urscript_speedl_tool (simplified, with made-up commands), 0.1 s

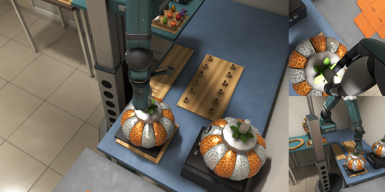R 12 728 541, 22 80 56, -29 60 -74, 15, tips 14 26 124, 15 67 125, 7 44 63. Base. Camera 978, 0 79 61, 100 0 0

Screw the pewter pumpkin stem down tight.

speedl(in_tool([-0.009, 0.004, 0.006, -0.03, 1.31, 1.72]), a=5)
rq_move(255)
set_thumb([0.000, 0.000, 0.000])
set_index([0.000, 0.000, 0.000])
set_middle([0.000, 0.000, 0.000])
set_base([0.000, 0.000, 0.00])
